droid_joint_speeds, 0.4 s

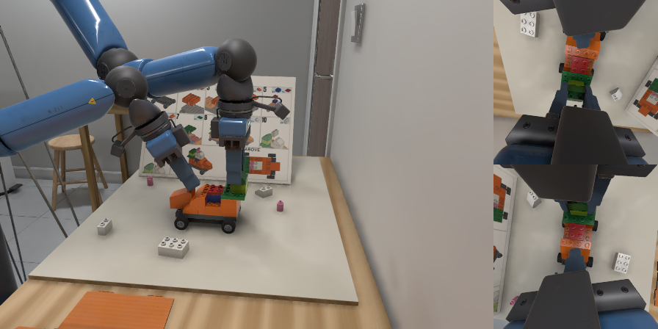R joints -30 4 105 -4 -80 8, 501 12 101, 45 18 -88, 38 -93 0, 0. L joints -20 33 71 0 -104 -155, 591 26 121, 0 0 -100, -8 100 0, 31. Torso joints 704. Base. Camera 743 -615 396, -18 92 -36, 98 20 1

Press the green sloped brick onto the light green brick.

[0.00, 0.01, -0.01, 0.00, 0.00, 0.00, 1.00, 0.00, -0.01, -0.06, -0.01, 0.07, 0.00, 1.00, 0.000, 0.000, 0.000, 0.000]
